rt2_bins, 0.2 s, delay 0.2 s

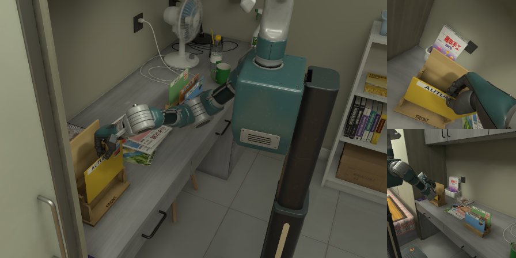R 513 74 971, 14 1 -99, 96 -23 13, 0, tips 14 40 124, 24 53 126, 6 55 125, -10 42 57, -22 41 52. Base. Camera -4 965 1808, 20 -79 -58, -96 -28 6

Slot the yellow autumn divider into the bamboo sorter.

0 128 128 124 128 128 128 255 128 128 128 128 128 128 128 128 128 128 128 128 128 128 128 128 128 128
